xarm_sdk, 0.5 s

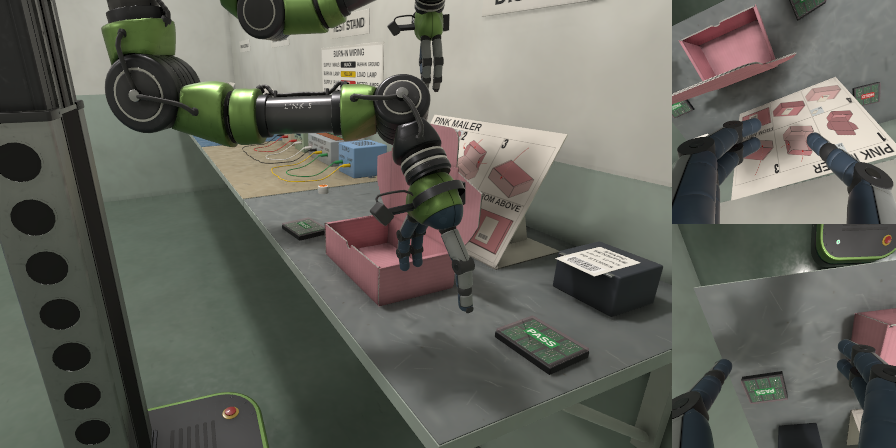R 448 -449 120, 10 0 -99, -6 100 0, 115, tips 0 -67 145, 12 66 146, -12 66 146. L 647 -49 361, 5 -1 -100, 34 94 0, 49, tips 0 34 145, 12 -33 147, -12 -33 147. Base. Camera 152 -916 403, 29 89 -35, 95 -31 -2
right.set_servo_cartesian([448.2, -448.8, 119.7, -179.8, 5.9, -176.4])
right.set_gripper_position(777)
right.move_thumb(0.0, -66.6, 145.4)
right.move_index(11.5, 65.8, 146.5)
right.move_middle(-11.5, 65.9, 146.5)
left.set_servo_cartesian([647.0, -49.1, 360.9, 179.9, 2.9, 160.3])
left.set_gripper_position(332)
left.move_thumb(0.0, 33.7, 145.3)
left.move_index(11.5, -32.7, 146.6)
left.move_middle(-11.5, -32.7, 146.6)
base.move(0.0, 0.0, 0.0)

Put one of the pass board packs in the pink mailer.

right.set_servo_cartesian([448.4, -448.3, 119.8, -179.7, 5.9, -176.4])
right.set_gripper_position(779)
right.move_thumb(0.0, -66.8, 145.3)
right.move_index(11.5, 66.3, 147.0)
right.move_middle(-11.5, 66.3, 147.0)
left.set_servo_cartesian([647.3, -48.3, 360.7, 179.9, 2.9, 160.3])
left.set_gripper_position(335)
left.move_thumb(0.0, 33.9, 145.4)
left.move_index(11.5, -32.5, 146.6)
left.move_middle(-11.5, -32.5, 146.6)
base.move(33.2, -89.1, 3.7)
